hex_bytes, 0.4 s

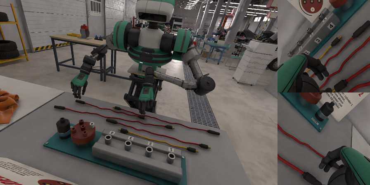R -315 458 726, -13 99 4, -24 1 -97, 30, tips 15 24 124, 23 69 125, 6 69 125, -10 40 66, -21 39 60. L 81 456 624, 16 99 -4, 25 0 97, 24, tips 15 -28 124, 24 -67 125, 6 -68 125, -10 -40 66, -21 -39 59. Base. Camera 523, 6 48 88, 99 -11 0

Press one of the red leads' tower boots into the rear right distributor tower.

86D7F69AA8067E57FEAFA8008008008008008008008008008008008008008008008B28149AB8178147FABC47F788081680D7CF80D8007E280A80080082180080081A800800800
